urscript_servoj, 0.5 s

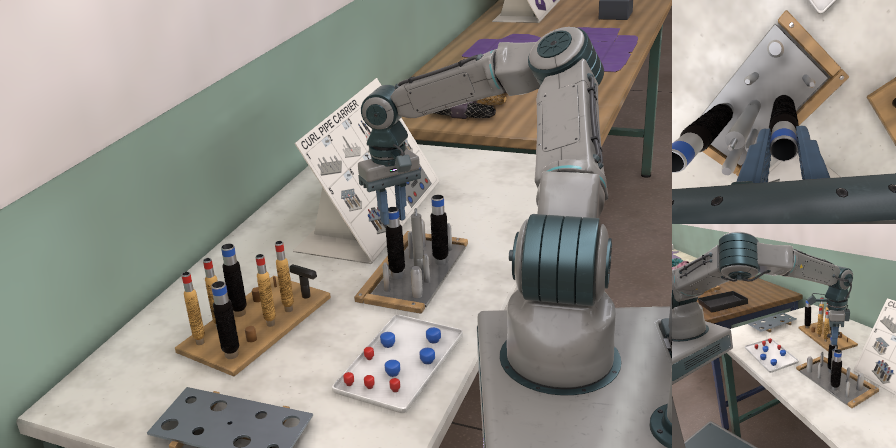R joints -77 -64 -110 94 -64 70 43, 320 -486 149, 0 0 -100, 88 47 0, 24. Torso joints 572. Base. Camera 194 993 906, 14 -88 -46, -99 -11 -10
servoj([-1.3396, -1.1215, -1.9233, 1.6378, -1.1144, 1.2286, 0.7534])
rq_move(199)
set_torso([0.572])
set_base([0.000, 0.000, 0.0000])

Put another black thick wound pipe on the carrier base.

servoj([-1.3424, -1.1278, -1.9309, 1.6388, -1.1214, 1.2209, 0.7557])
rq_move(171)
